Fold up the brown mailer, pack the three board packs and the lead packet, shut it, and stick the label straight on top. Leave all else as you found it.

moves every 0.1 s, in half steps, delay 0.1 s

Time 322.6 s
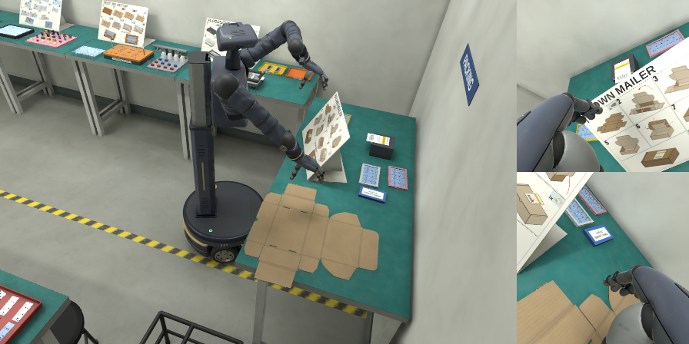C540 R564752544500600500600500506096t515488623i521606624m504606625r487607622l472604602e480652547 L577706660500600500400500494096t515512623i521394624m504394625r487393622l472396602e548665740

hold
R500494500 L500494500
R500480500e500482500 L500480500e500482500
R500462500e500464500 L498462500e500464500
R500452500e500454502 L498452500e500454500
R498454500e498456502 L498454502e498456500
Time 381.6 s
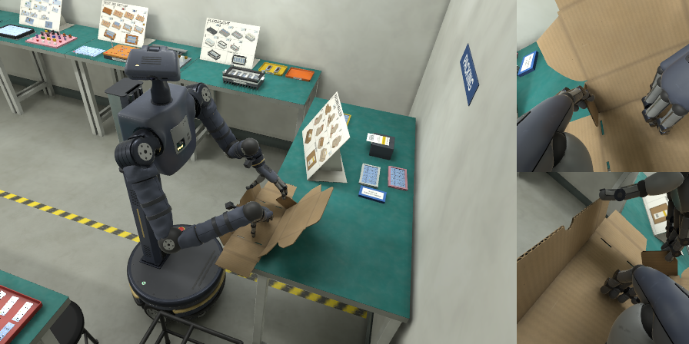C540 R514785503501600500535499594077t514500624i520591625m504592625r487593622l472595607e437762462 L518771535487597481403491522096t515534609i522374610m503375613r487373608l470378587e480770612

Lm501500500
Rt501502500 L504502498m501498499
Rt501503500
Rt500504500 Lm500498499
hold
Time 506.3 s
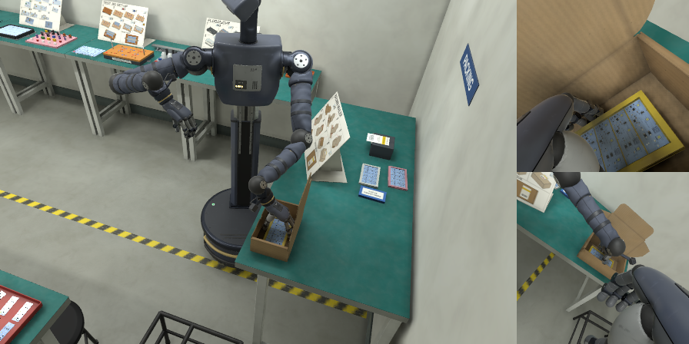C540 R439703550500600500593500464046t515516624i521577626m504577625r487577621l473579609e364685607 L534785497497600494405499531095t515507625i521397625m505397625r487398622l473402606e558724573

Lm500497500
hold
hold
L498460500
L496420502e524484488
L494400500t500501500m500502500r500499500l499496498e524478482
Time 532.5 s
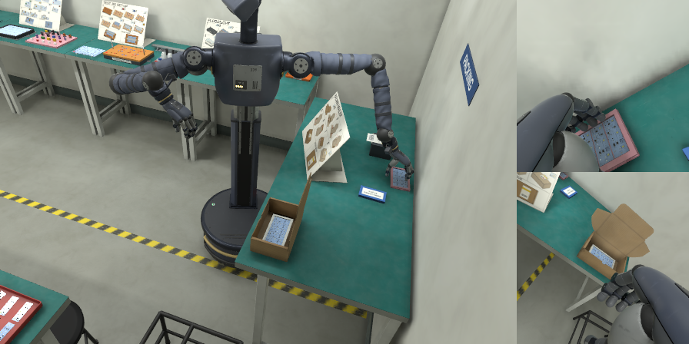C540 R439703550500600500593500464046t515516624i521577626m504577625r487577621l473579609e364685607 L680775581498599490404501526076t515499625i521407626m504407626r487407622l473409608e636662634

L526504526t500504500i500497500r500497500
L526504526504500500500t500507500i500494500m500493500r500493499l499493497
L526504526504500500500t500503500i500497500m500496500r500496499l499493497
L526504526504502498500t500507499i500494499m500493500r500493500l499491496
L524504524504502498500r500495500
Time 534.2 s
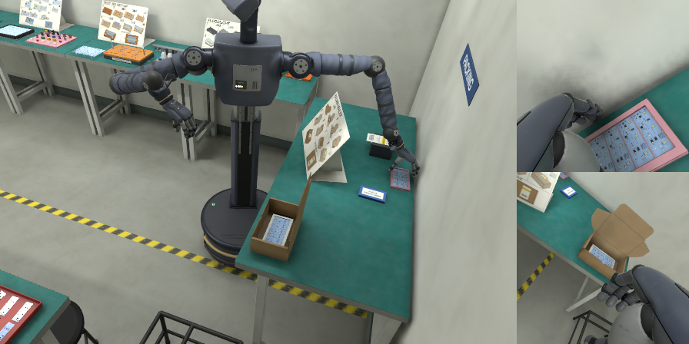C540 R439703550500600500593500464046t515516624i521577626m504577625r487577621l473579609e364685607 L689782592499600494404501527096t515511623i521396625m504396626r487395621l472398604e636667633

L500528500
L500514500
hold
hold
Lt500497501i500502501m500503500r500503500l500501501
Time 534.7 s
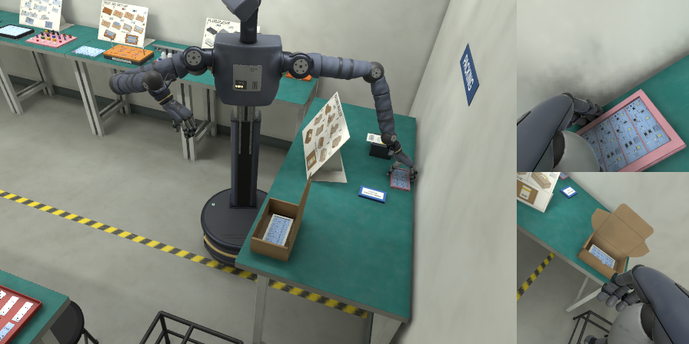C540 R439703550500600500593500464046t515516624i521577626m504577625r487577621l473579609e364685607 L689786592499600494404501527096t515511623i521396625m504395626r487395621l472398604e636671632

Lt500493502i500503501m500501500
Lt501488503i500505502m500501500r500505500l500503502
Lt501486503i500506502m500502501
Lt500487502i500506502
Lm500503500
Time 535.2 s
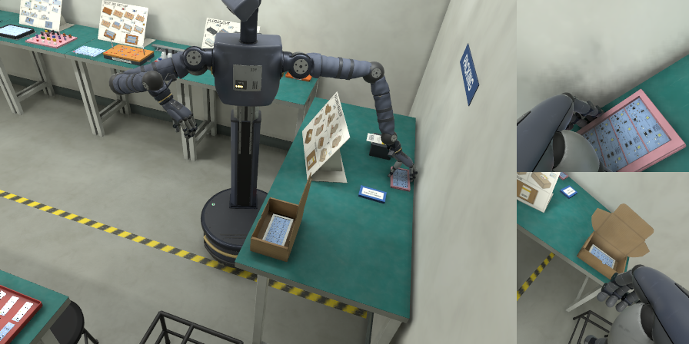C540 R439703550500600500593500464046t515516624i521577626m504577625r487577621l473579609e364685607 L689786592500600495404501527088t515502626i521400626m504397626r487400621l472402606e636671632

Li500506501r500501500
Lt500491501i500507502r500504501
Li500508502l500499500
Lt500490501
Lm500502500r500502500
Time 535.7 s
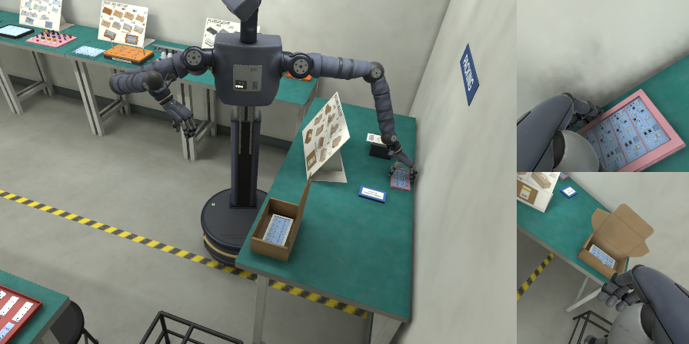C540 R439703550500600500593500464046t515516624i521577626m504577625r487577621l473579609e364685607 L689786592500600494404501527087t515501626i521400626m504399626r487401622l472402606e636671632

hold
hold
Lr500503500
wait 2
L500498500
L500496500
L500492500
L500490500
L500484500
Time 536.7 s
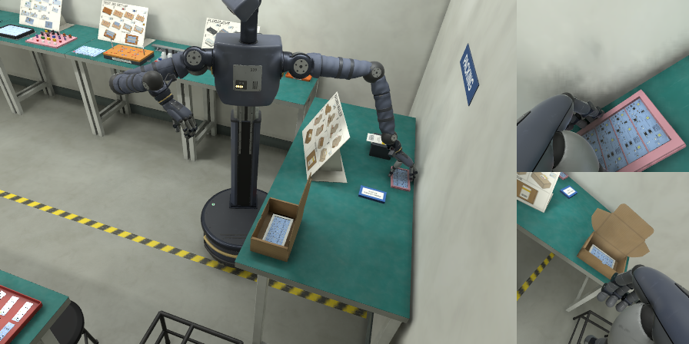C540 R439703550500600500593500464046t515516624i521577626m504577625r487577621l473579609e364685607 L689785592499600495404501527086t515501626i521401626m504400626r487402621l472402606e636670632

L498476500
L492464498t501491501i499505501r500500501
L480458490t501495500i500501500l500501500
L458462462498498502500r500501500
L441474435494498502500t500510498i501494498m500507500r500503499l500501501
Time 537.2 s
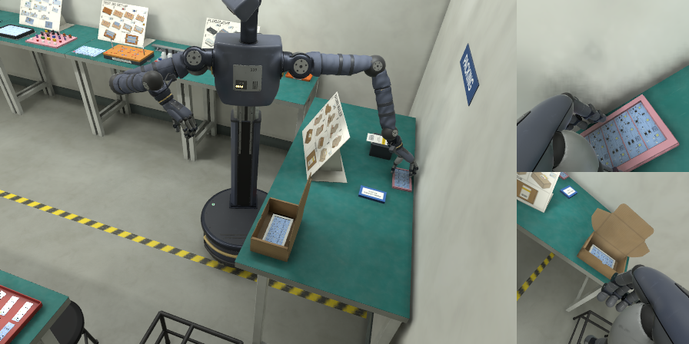C540 R439703550500600500593500464046t515516624i521577626m504577625r487577621l473579609e364685607 L686776590500600494404501527070t515490627i520410628m504400626r487403622l472403606e636661635

L458488452t499510498i500497497m500510500r500503499l500504502
Lm500504500r500505500l500503502
L500502500t500501499i500502498m500504500l500501501
Lt500498499i500500499l500502501
L500500500t500497500i500502500l500503501
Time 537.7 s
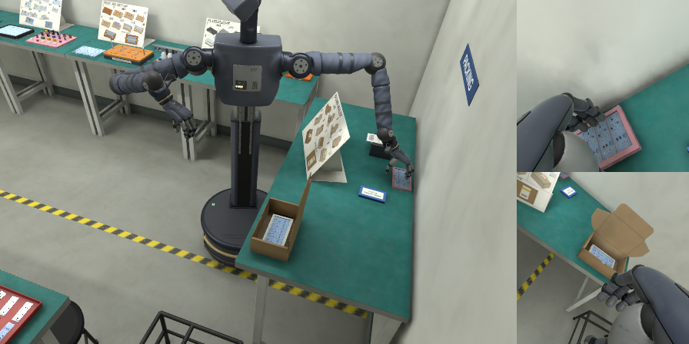C540 R439703550500600500593500464046t515516624i521577626m504577625r487577621l473579609e364685607 L679774581499600492404501526074t515498625i521409626m504409626r487410622l472406607e636661635

Lt500497500
L500500502t500495501i500503500m500502500
L506502508t500499500i500501500m499500500r500499500l500499500
L510504514t500505500i500495500m500495500r500495500l500496498
L512504514t500510500i500491500m500491500r500492500l500494497
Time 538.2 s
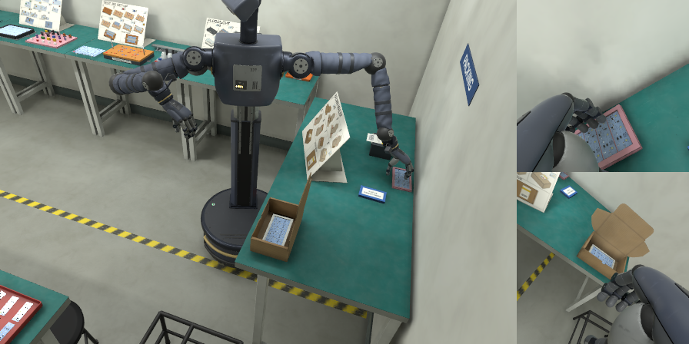C540 R439703550500600500593500464046t515516624i521577626m504577625r487577621l473579609e364685607 L679774582499600492404501526067t515494625i521411626m504411626r487410622l472408608e636661635

L512504514t500507500i500494500m500494500r500495500l500496498
L510504514500502500500t500508500i500493500m500493500r500493500l500493497
L508504514t500507499i500494500m500493500r500493500
L510504514t500507499i500494499m500492500r500492500l499493496
L512504514t500505499i500496499m500494500r500495500l499494497
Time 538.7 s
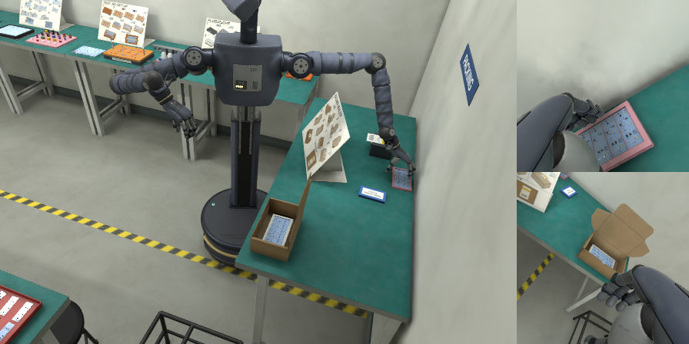C540 R439703550500600500593500464046t515516624i521577626m504577625r487577621l473579609e364685607 L682775586499600492404501527095t515508624i521398625m504398626r487397622l473401605e636661635

L512504514t500506497i500493497m500494498r500494498l500495497
L510504514498502500500t500505498m500495498l500495497
L510506514t500508496i500492496m500493496r500493496l500493495
L510504514t500505497i500492496l499492494
L510504514t499507496i501487493m500493496r500493496l500493495
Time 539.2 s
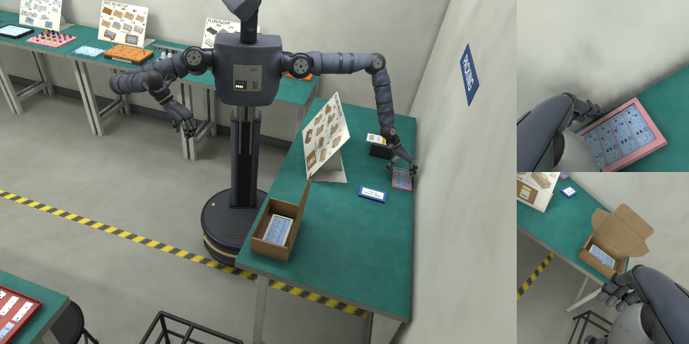C540 R439703550500600500593500464046t515516624i521577626m504577625r487577621l473579609e364685607 L685777590498600491404501528096t515517620i521393624m504388622r487388619l473395601e636662635

L510504512t500505497i501488493m500495497r500495497
Lt500504498i501490494l500496497
Ll499496497
Ll499496497
Li500496497l499496497
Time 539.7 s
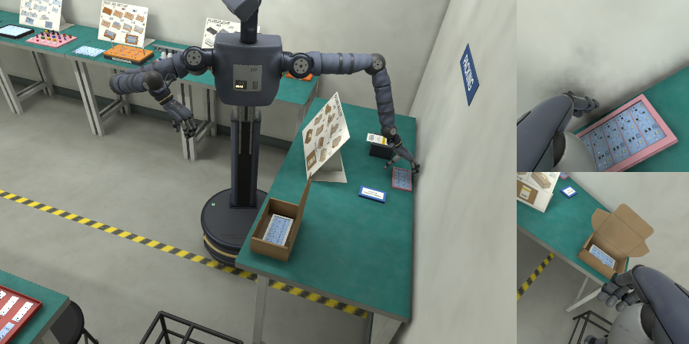C540 R439703550500600500593500464046t515516624i521577626m504577625r487577621l473579609e364685607 L687778592498600491404501528096t515523617i521384619m504382619r487382615l473389598e636662635

L502506500i500496497
L504526498i500496497
L506542498i500496497
L504544498i500496497
L500534500t500496502i500504501m500504502r500504502l500504503
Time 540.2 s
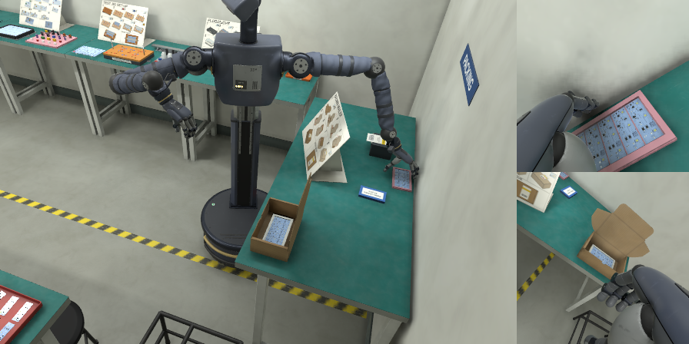C540 R439703550500600500593500464046t515516624i521577626m504577625r487577621l473579609e364685607 L687784592498600491404501528096t515523617i521384619m504382619r487382615l472386595e636669633

L494516504500500498500i500506502m500502501
L490502504t500493503i500512505m500502501r500511506l500508506
L488498504i500509504m500501500l500507505
L490498502r500507503l500506504
L494498502t501497500i500503501m500502500r500504501
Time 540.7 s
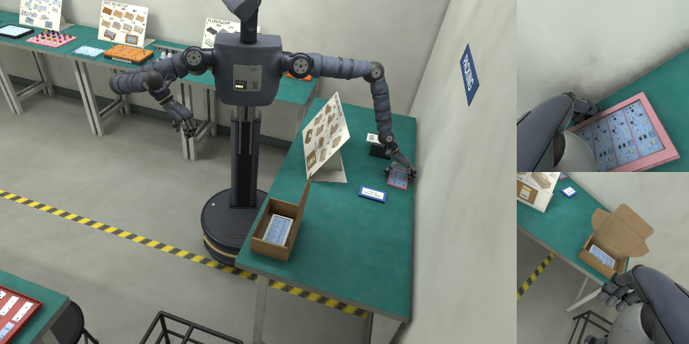C540 R439703550500600500593500464046t515516624i521577626m504577625r487577621l473579609e364685607 L686787592499600491404502528096t514517620i521396625m504385620r487392621l472394601e636670632

L496496502t501495502i500505502m500504502r500504500l500503502
L498496502t500494502
L500496500t500494502i500505501
L500498500t500494501i500504501m500503501r500501500
Lt500494502i500504501m500503502
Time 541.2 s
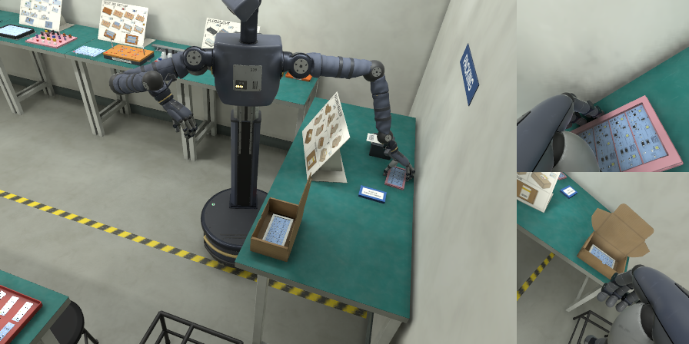C540 R439703550500600500593500464046t515516624i521577626m504577625r487577621l473579609e364685607 L685786593499600491404502528096t515508623i521403627m504390622r487397621l472398604e636669633

Lt500494501i500504500m500503501r500502500l500501501
Lt500493502i500505501m500503501
Li500505500r500502500l500501501
Lt500491503i500511499m500508502r500506500l500504502
Li500510499r500508500l500507503
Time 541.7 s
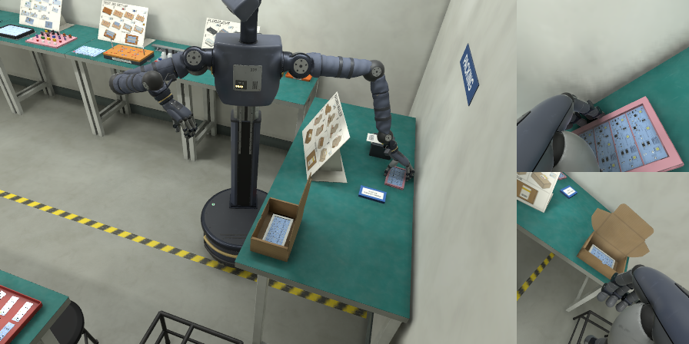C540 R439703550500600500593500464046t515516624i521577626m504577625r487577621l473579609e364685607 L685786593499600491404502528091t515506624i521405627m504394624r487400621l472400605e636669633

Lm500506501r500502501l500506503
Lt500491502r500502501
Li500507500
Lt500492502r500501500
hold
hold
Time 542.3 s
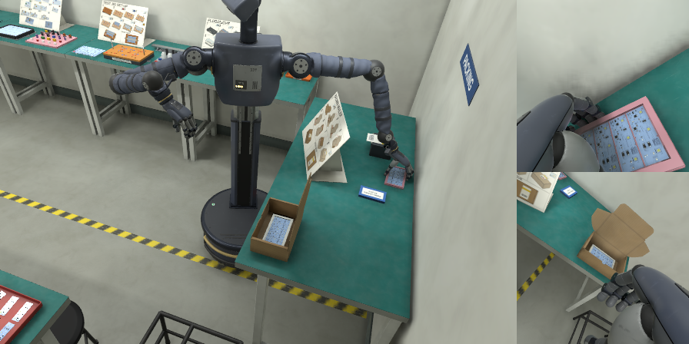C540 R439703550500600500593500464046t515516624i521577626m504577625r487577621l473579609e364685607 L685786593499600491404501528088t515507625i521406625m504402625r487401621l472408608e636669633

Lt500492502i499506501m500499500
hold
Li499507501
Lt501493502
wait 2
L498500500
L498498500
L500496500
L500496498
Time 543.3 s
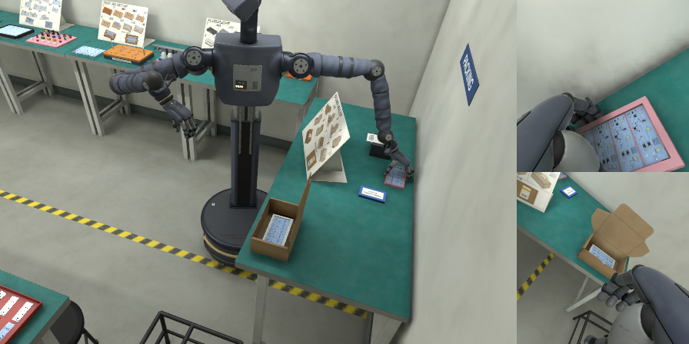C540 R439703550500600500593500464046t515516624i521577626m504577625r487577621l473579609e364685607 L685785593499600491404501528088t515507625i521406625m504401625r487401621l472408608e636668633

L500492498
L500490500
L500492500
hold
Lt499494501i500506500r500502500
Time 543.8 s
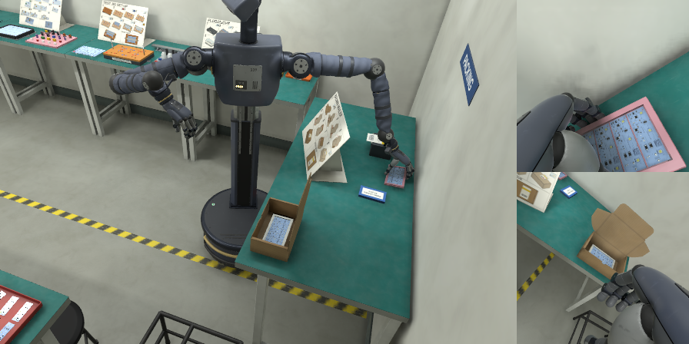C540 R439703550500600500593500464046t515516624i521577626m504577625r487577621l473579609e364685607 L685783593499600491404502528087t515506625i521407625m504401625r487402621l472408608e636667634

hold
L500502500t500495501
L500508502502500500500i500505501
L498514504502502500500t500494501i500506501m500501500l500501500
hold
L500510502t500495501i500505500
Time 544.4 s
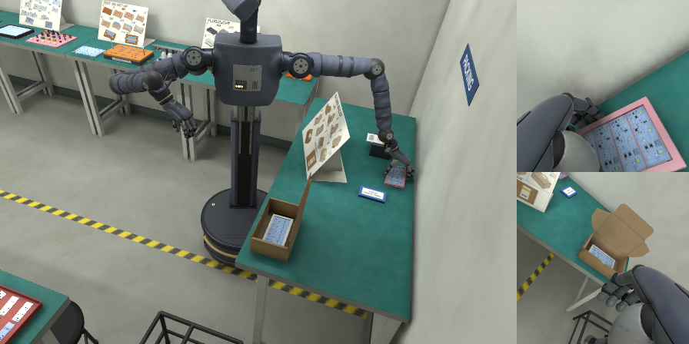C540 R439703550500600500593500464046t515516624i521577626m504577625r487577621l473579609e364685607 L685785593499600492404501529088t515507625i521407625m504401625r487403621l472409608e636668633

Lt500498501i500502500r500501500l500499500
Lt500500501i500499500m500498500r500499500l500498500
Lt500501500i500498500m500497500r500498500l500498499
Lt500502499i500497500m500495500r500496500l500497499
Lt500503499i500497500m500496500r500496500l500495498
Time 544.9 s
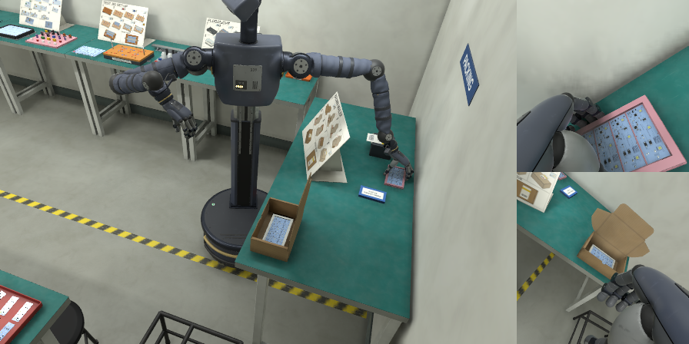C540 R439703550500600500593500464046t515516624i521577626m504577625r487577621l473579609e364685607 L685785593499600492404501529091t515509624i521405625m504400625r487402621l472408608e636668633

Lt500502499i500494500r500494500l500493497
Lt500500501i500493500l500492496
Lr500498500l500493496
Ll500496498
Lt500501500
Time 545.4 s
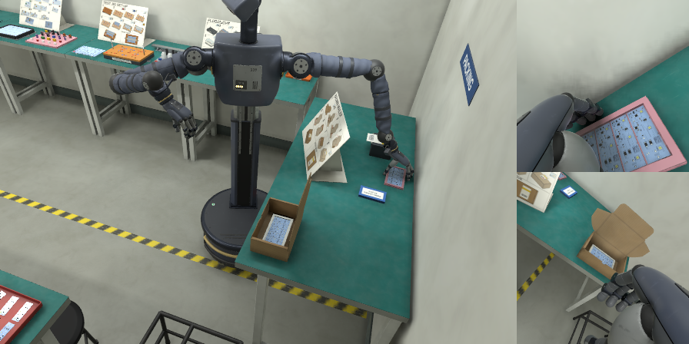C540 R439703550500600500593500464046t515516624i521577626m504577625r487577621l473579609e364685607 L685785593499600492404501529096t515510624i521396625m504396625r487395621l473398604e636668633

Lt500501500
hold
L500498500500506500500
L500498502502512500500
L500500504502514500500
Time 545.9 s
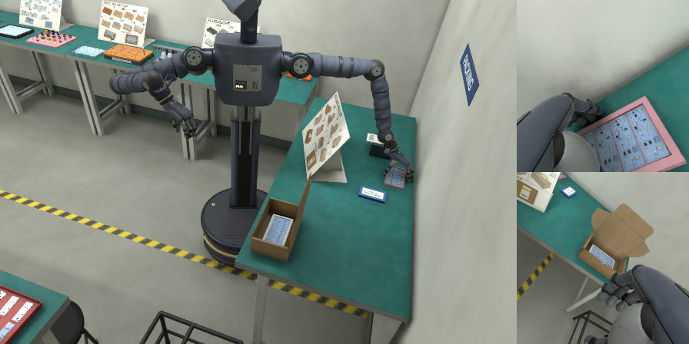C540 R439703550500600500593500464046t515516624i521577626m504577625r487577621l473579609e364685607 L685785593499600492405501532096t515511623i521396625m504396625r487395621l472397603e636668633

L500502506500512500500
L500500504500508500500
hold
hold
hold
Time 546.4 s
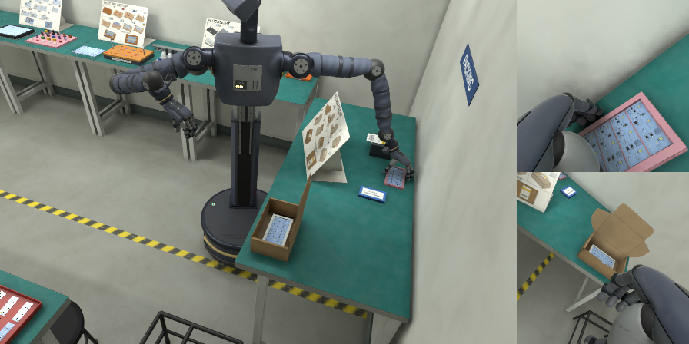C540 R439703550500600500593500464046t515516624i521577626m504577625r487577621l473579609e364685607 L685785594498600493408501539096t515511623i521396625m504396625r487395621l472397603e636668633

L500500500502498500500t500493501i500507501m500505500r500506500l500504502
Lt500492501m500509500r500510500l500507504
Li500505500m500505500r500505500l500507503
Lt500501500i500504500m500505500r500505500l500501501
Lt500499500i500499500m500500499r500504500l500501501
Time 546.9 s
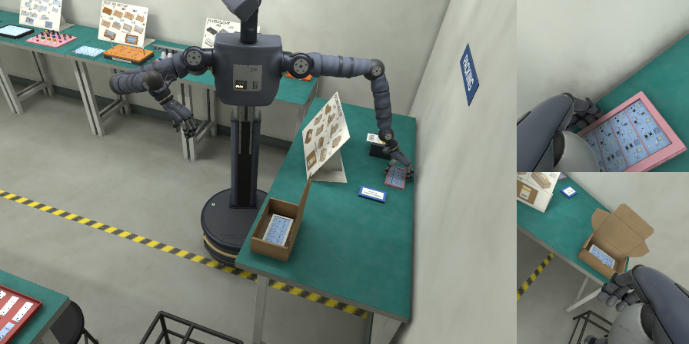C540 R439703550500600500593500464046t515516624i521577626m504577625r487577621l473579609e364685607 L685785594498600494408501538087t515505624i521403625m504403625r487403621l472404606e636668633

L500500502t500491501i500502500m500501500r500504500l500502501
Lt500484502i500505501m500503500
Lt500480502i500509502m500505501r500503501
Li500508501r500504501
Li500509501m500506500l500499500
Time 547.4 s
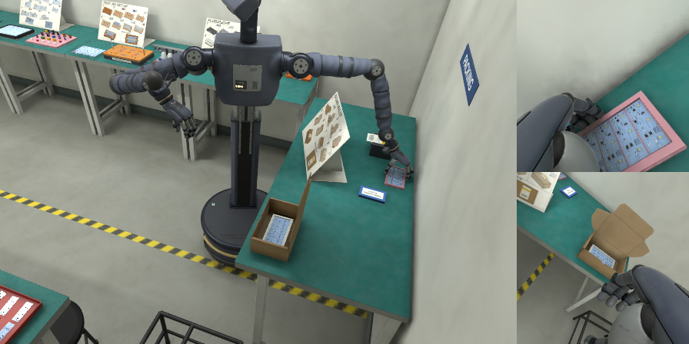C540 R439703550500600500593500464046t515516624i521577626m504577625r487577621l473579609e364685607 L685785594498600494408501538084t516502625i521404626m504403625r487404622l473408608e636668633

Lt499482501r500503500
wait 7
Lr501504500
hold
hold
hold
L500500500
L500498500
L500496500
L500496500
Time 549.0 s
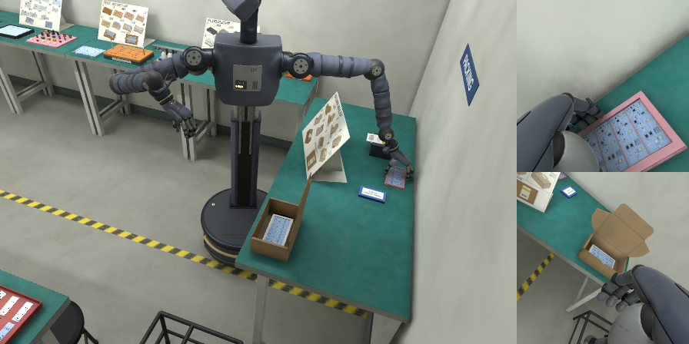C540 R439703550500600500593500464046t515516624i521577626m504577625r487577621l473579609e364685607 L685785594498600494408500538083t516503625i521404626m504404625r488405621l473407608e636668633

L500494500
L500492500
L500492500
hold
L500498500
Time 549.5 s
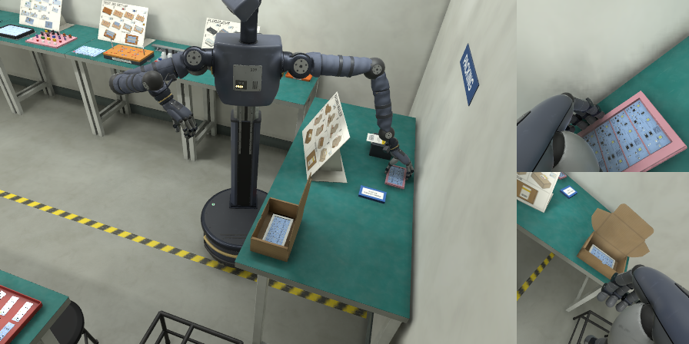C540 R439703550500600500593500464046t515516624i521577626m504577625r487577621l473579609e364685607 L685784594498600494408501538083t516503625i521404626m504404625r488405621l473407608e636666634

hold
hold
L494472494
L486450482498500498500
L470454454492500496500
L453472426484498494500
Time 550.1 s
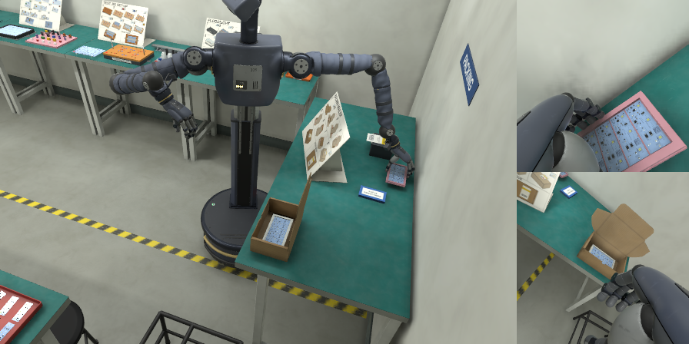C540 R439703550499600500593500464046t515516624i521577626m504577625r487577621l473579609e364685607 L684778592499600493408501538083t516503625i521404626m504404625r488405621l473407608e636662635

L445476413482498494500
L443472413484500496500
L441468417488502498500
L439462423490502500500
L435456429492502504500
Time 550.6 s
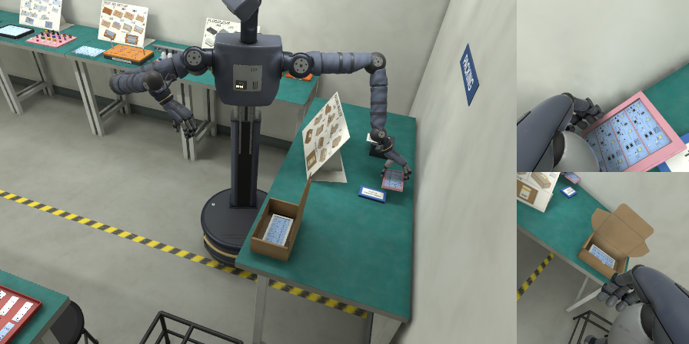C540 R439703550499600500593500464046t515516624i521577626m504577625r487577621l473579609e364685607 L668769568503598479408511537083t516503625i521404626m504404625r488405621l473407608e636661635

L433452433494502506500
L431448439496504506500m501505500r499504501
L429446443498504508500
L427444447500506510500
L424442451500508510500
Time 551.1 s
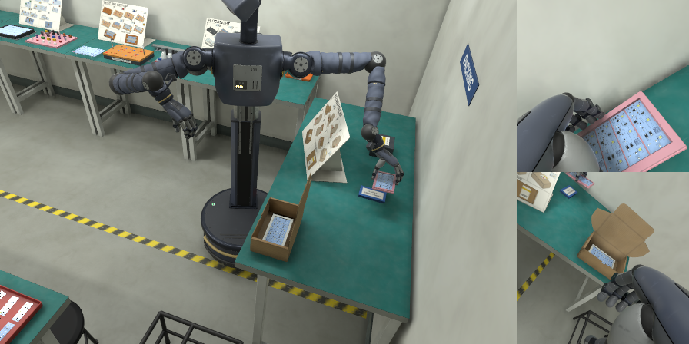C540 R439703550500600500593500464046t515516624i521577626m504577625r487577621l473579609e364685607 L649755551497597475408507539083t516503625i521404626m504404625r487405622l473407608e636660635

L424440455502508510500
L422440457502508512500
L422440461504510512500
L422440463504510512500
L418440463504512512500
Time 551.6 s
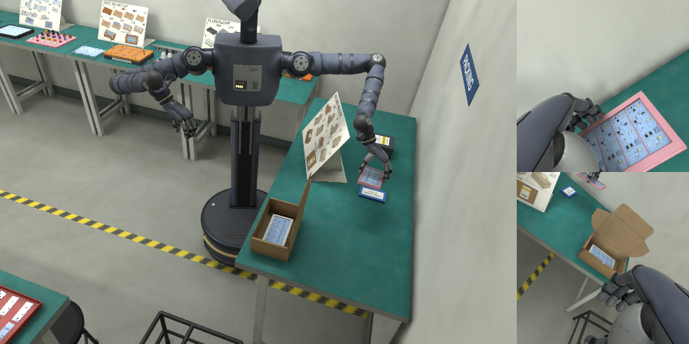C540 R439703550500600500593500464046t515516624i521577626m504577625r487577621l473579609e364685607 L630740540487597478411499545083t516503625i521404626m504404625r487405622l473407608e636662633

L418442465504512512500
L418442467504512510500
L416442467504512510500
L414444467504514510500
L414446467504514510500e487542436
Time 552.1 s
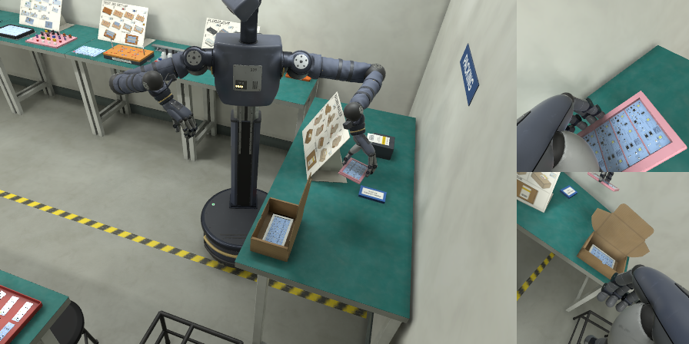C540 R439703550500600500593500464046t515516624i521577626m504577625r487577621l473579609e364685607 L607724531475595483417488554083t516503625i521404626m504404625r487405622l473407608e635672624

L412448469504514508500
L412450469504514508500i499509501m500505500r501503500
L410454469504514508500
L408456467504514506500
L406458465502514506500
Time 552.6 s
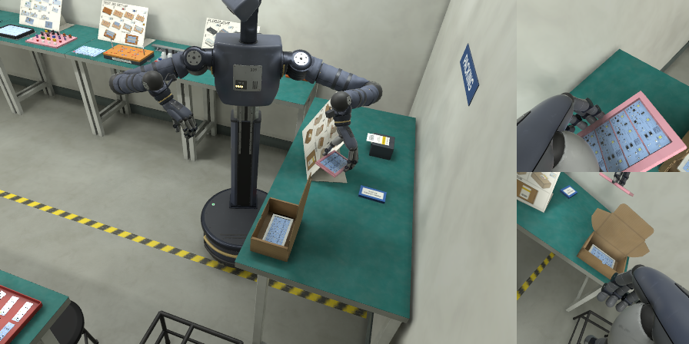C540 R439703550499600500593500464046t515516624i521577626m504577625r487577621l473579609e364685607 L580709521465593491427479565083t516502625i521404626m504404625r487404622l473407608e627684598

L404462465502514506500
L404470467500514504500e445500417
L402476467500512502500
L400484465498510500500
L400496463498508500500
